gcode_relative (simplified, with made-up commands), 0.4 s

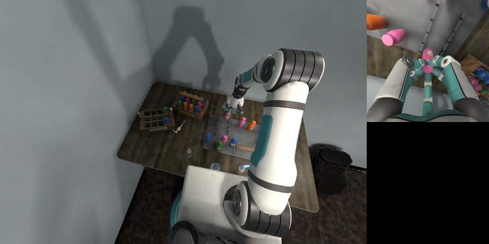R 624 14 134, 0 0 -100, 58 82 1, 18, tips 0 -17 146, 16 -5 146, 10 14 146, -10 14 145, -16 -5 146. Base. Camera 11 200 923, 51 10 -86, 20 -98 0

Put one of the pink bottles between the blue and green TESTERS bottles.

G91 G1 X-11.1 Y51.6 Z64.3 A-0.1 B0.3 C12.4 S3.6
